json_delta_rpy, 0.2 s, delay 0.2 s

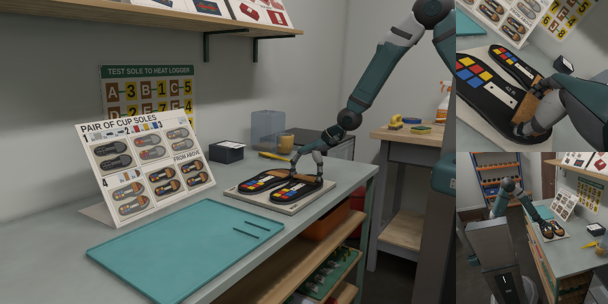R 165 -466 53, 11 -2 -99, 4 -100 2, 75, tips 15 2 125, 24 92 125, 6 92 125. Base. Camera 1167 60 422, -73 -64 -25, -66 75 0

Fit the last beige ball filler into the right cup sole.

{"arm": {"position": {"x": -0.6, "y": 0.5, "z": -2.5}, "grip": 0.63}}
